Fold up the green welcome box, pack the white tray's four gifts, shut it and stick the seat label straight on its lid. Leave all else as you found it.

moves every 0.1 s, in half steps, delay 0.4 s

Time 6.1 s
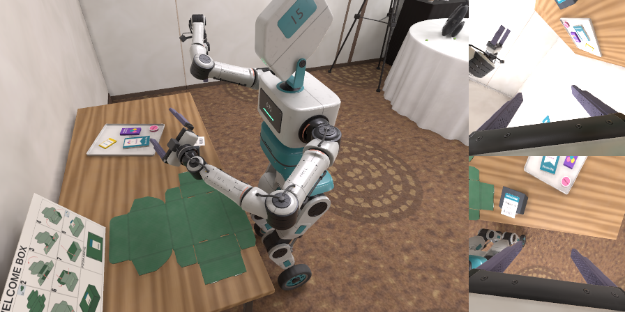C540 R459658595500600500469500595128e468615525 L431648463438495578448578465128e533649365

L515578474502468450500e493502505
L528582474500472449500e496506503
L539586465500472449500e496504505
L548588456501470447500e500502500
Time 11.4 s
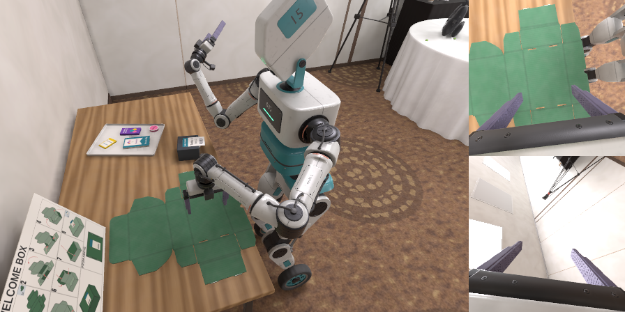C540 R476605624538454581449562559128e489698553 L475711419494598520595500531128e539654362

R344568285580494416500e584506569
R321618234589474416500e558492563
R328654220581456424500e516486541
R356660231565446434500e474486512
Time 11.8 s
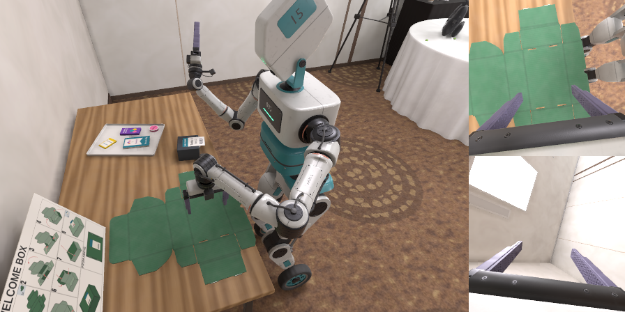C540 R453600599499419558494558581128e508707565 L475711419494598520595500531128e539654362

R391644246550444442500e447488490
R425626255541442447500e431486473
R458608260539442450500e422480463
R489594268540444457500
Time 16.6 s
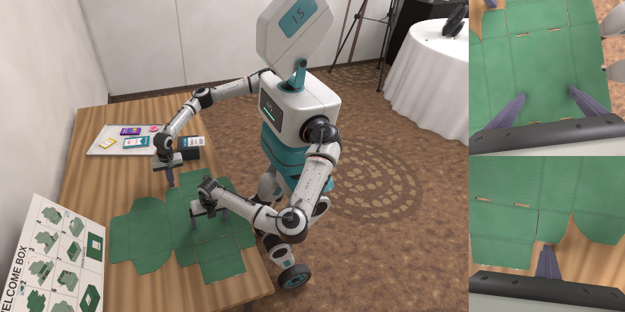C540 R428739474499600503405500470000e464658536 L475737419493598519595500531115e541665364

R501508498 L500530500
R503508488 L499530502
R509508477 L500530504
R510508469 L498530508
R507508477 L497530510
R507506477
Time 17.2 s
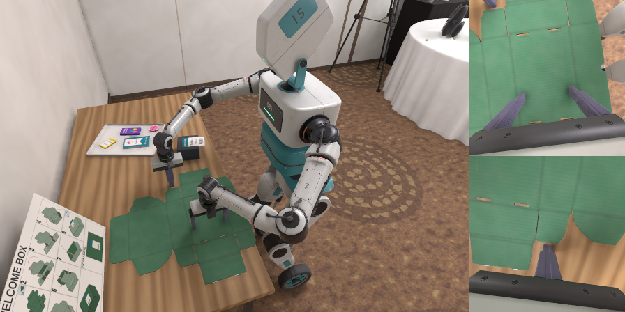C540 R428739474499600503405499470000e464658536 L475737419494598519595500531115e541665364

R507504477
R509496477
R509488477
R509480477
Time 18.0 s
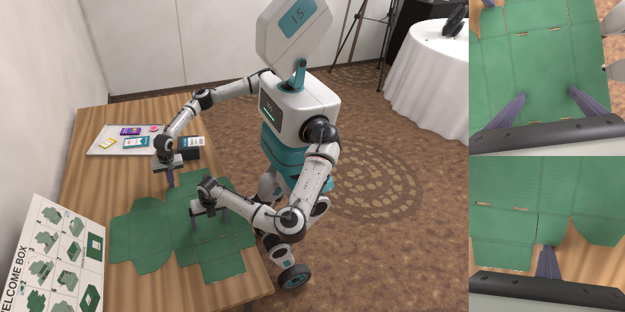C540 R428738472498600506404500471000e464657532 L475737419494598517595500532115e541665365

R504462478
R508466469495500497500
R510470460491500496500e500484487
R511478454487500494500e501488485 L500530509504502502500
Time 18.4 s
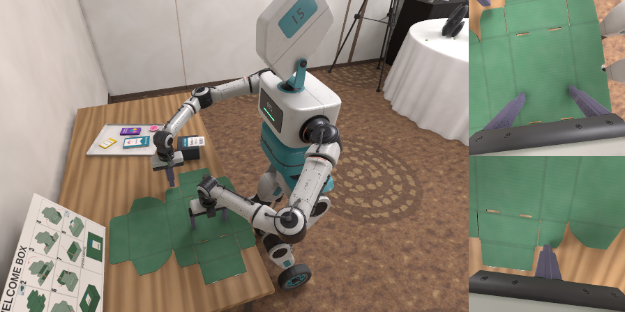C540 R430731467498600504405500470000e464655532 L475737419494598518595500532115e540666365

R513486449485500495500e502498487
R515498445483500494500e503506488
R516508443483500494500
R514520443483500494500
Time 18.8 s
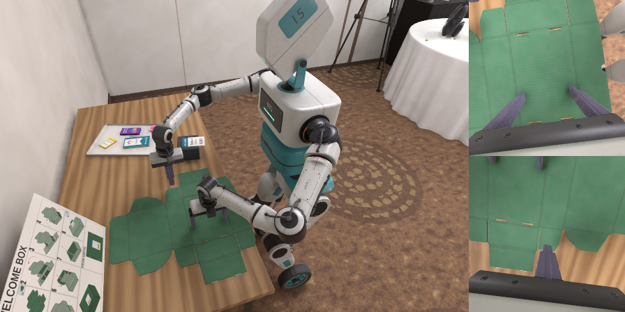C540 R432723461500600499405500470000e464651529 L475737419494598518595500532115e541665365

R513530444483500494500
R512538452483500494500
R510544460485500495500
R508546470490500497500
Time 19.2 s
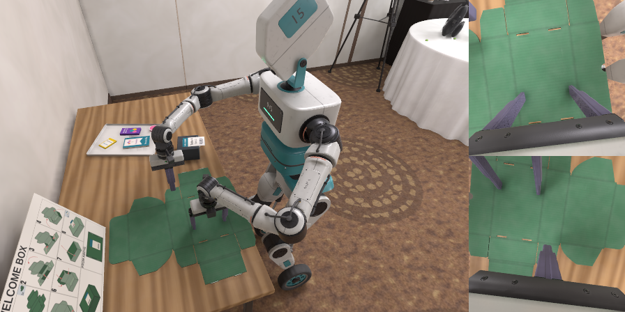C540 R436721449504599487405500470000e465652526 L475737419494598518595500532115e541665365

R504542478
R501534485
R501522494
R513496511502500501500
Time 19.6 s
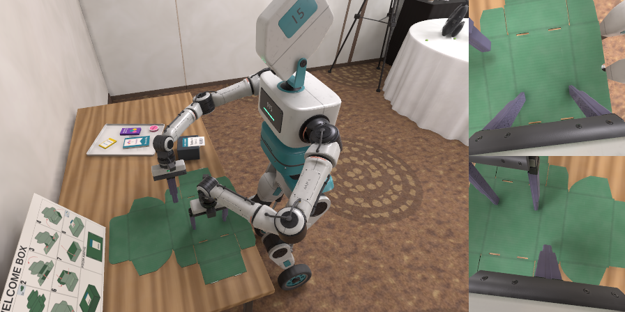C540 R439728439508597475405500470000e467658522 L475737419494598518595500532115e541665365

R526474528505500503500
R542470551508500502500e478480565
R553478570513500502500
R556490582514500502500
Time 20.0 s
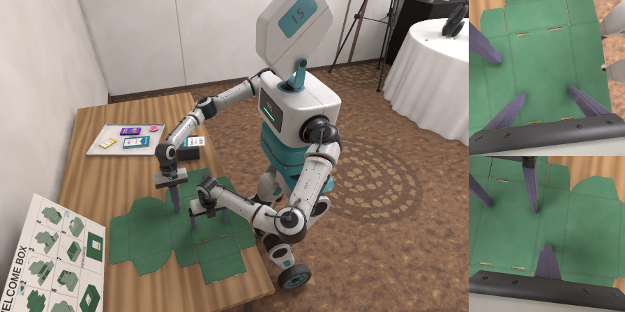C540 R441735435508596474405500470000e469662519 L475737419494598518595500532115e541665365

R555500584514500502500
R556506587514500502500
R555506589515500501500
R555504589515500501500
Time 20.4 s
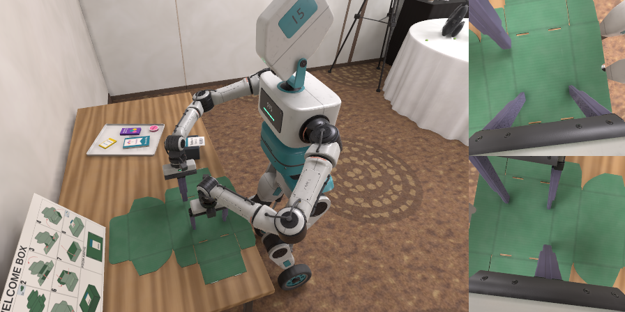C540 R450729446506598479405499470000e465659532 L475737419494598518595500532115e541666365

R555504589515500501500
R555506589514500502500e505490549
R555508584514500502500e506490543
R555528571513500500500
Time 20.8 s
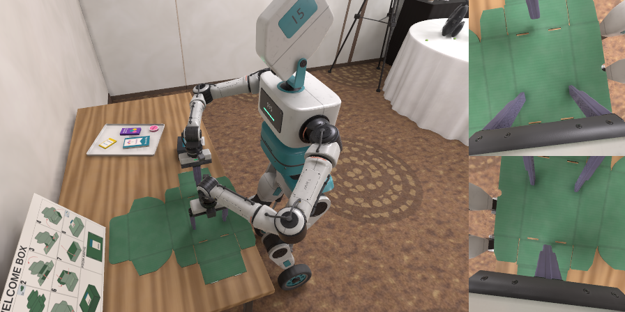C540 R463729465502599489405499470000e464658547 L475737419494598518595500532115e541666365

R550546553512500499500
R528542529
R507528508
R498520499
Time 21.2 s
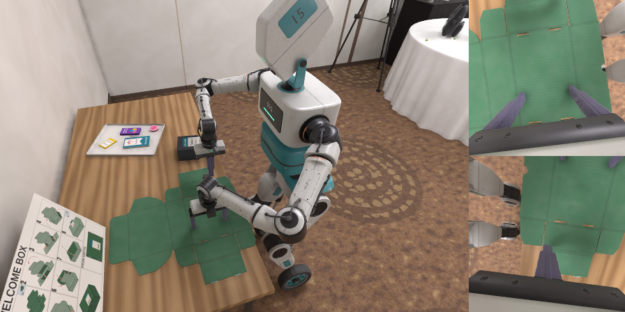C540 R475730484499600498405498470000e465656559 L475737419494598518595500532115e541665365

R498516499
hold
R498508499
hold
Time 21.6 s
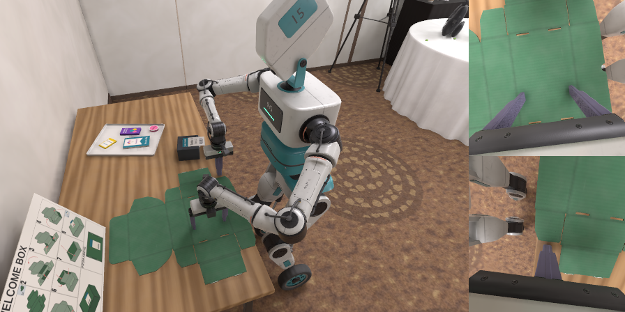C540 R483738491499600503405500470000e467660562 L475737419494598518595500532115e541665365

hold
R502508487
R507508477
R508508469
R508508470
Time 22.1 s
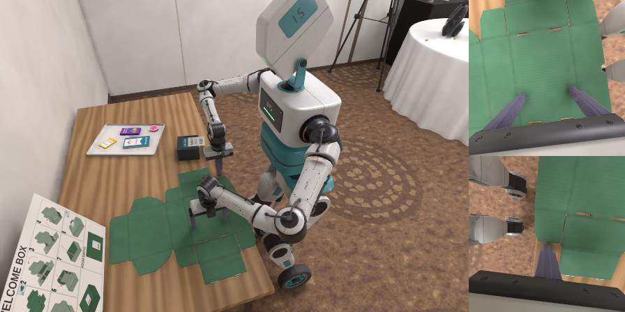C540 R483739491499600503405500470000e467661562 L475737419494598518595500532115e541665365

R505506476
R505504476
R504498478
R504490478
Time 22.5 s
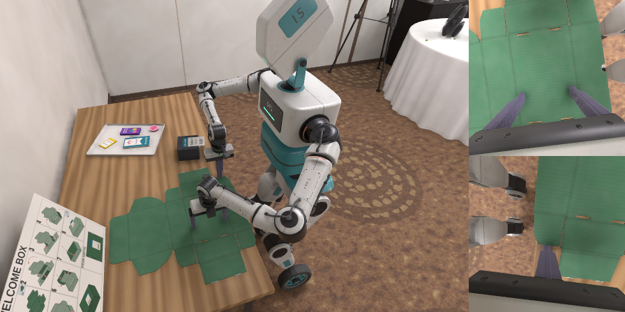C540 R483739490498600505404500470000e467661559 L475737419494598518595500532115e541665365

R504478478
R502472477
R503468475
R504466473
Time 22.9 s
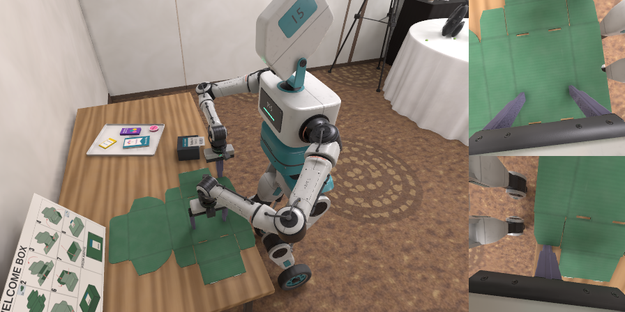C540 R484738489499600506404501470000e466662557 L475737419494598518595500531115e540665365

R506464469
R508464466
R509466458492498498500
R511470454487500496500
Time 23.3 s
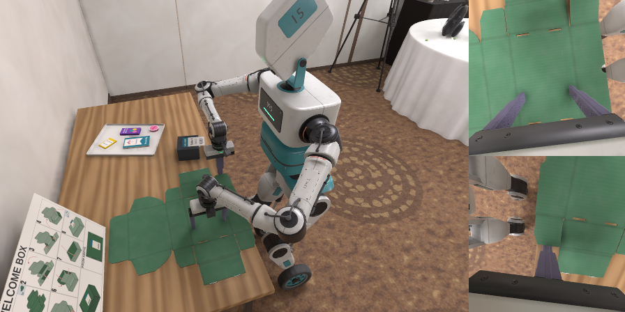C540 R484732487499600506405500470000e465659556 L475737419494598518595500531115e540665365

R513476449485500495500e496492485
R515484445483500494500
R516496443483500494500
R516506443483500494500
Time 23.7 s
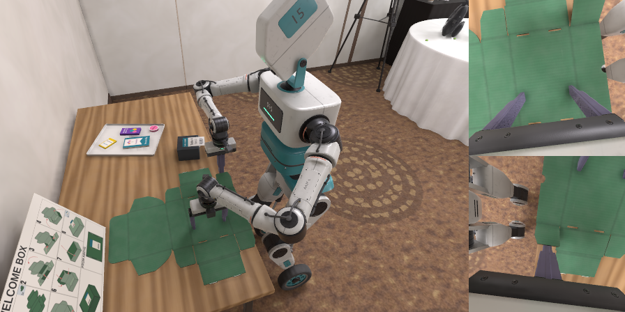C540 R486724480499600502405500469000e464656551 L475737419494598518595500531115e541665365

R516518443481500493500
R513528444481500493500
R513538451483500494500
R511542459485500495500
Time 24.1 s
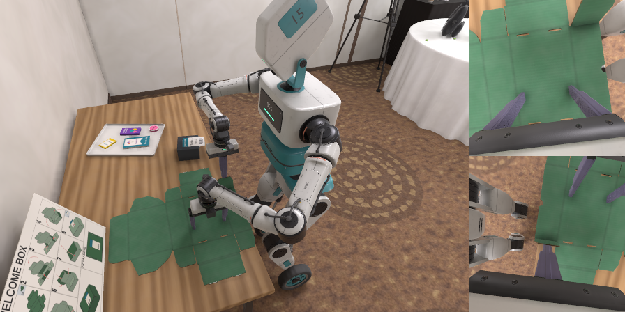C540 R490721469503599489405500470000e464656547 L475737419494598518595500531115e541665365

R508544470490500497500
R506542478
R502534486
R496520494
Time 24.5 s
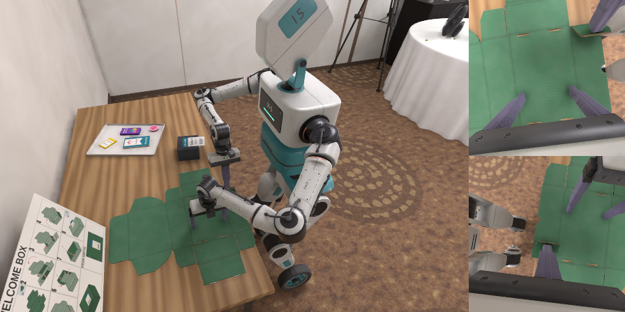C540 R494727457508597477405500470000e465663545 L475737419494598518595500531115e540665365

R479496499502500501500
R459474507504500502500
R439470530508500502500
R428476554512500503500
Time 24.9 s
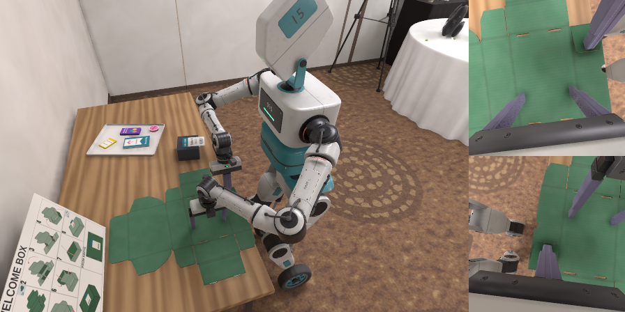C540 R495735453508596474405500470000e467669543 L475737419494598518595500531115e540665365

R429488570513500504500e492464549
R431498578514500502500
R433504583514500502500
R434504582513500504500
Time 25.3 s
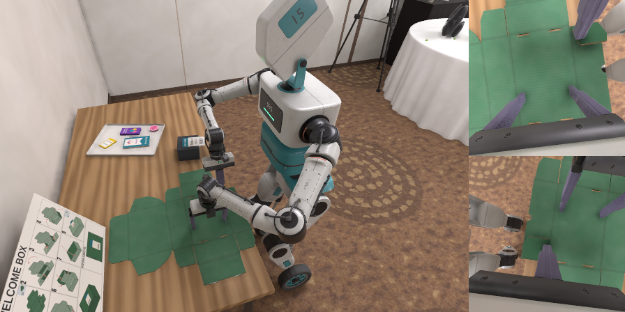C540 R485730458507597478405500470000e466665545 L475737419494598518595500531115e540665365

R434504582513500504500
R433504583513500504500
R433504583513500504500
R435506580513500504500
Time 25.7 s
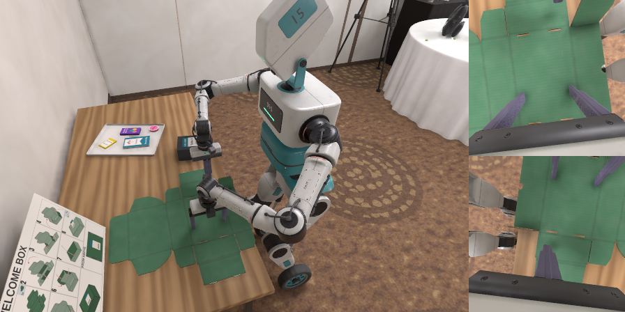C540 R470729475504599488405500470000e465659557 L475737419494598518595500531115e541665365

R444526566512500503500e508492526
R458546551510500503500
R476542526
R491528505
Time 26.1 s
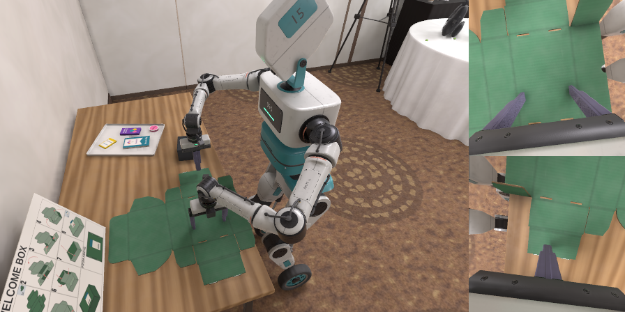C540 R456729494500600497405500470000e468655568 L475737419494598518595500531115e541665365

R497520496
R499516497
hold
hold
